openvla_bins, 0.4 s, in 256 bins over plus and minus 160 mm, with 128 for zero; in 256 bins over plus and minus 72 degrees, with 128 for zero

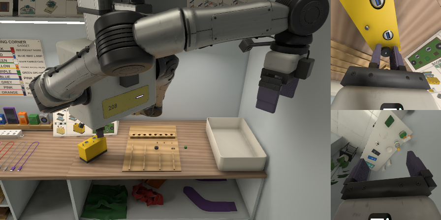R 242 -28 532, -2 88 47, 69 -33 64, 94. L -394 145 1466, -2 88 47, -42 -43 80, 25. Base. Camera 944, 2 -88 -47

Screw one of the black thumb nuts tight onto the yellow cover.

128 128 128 128 128 128 255 127 128 128 128 136 132 0 128 128 128
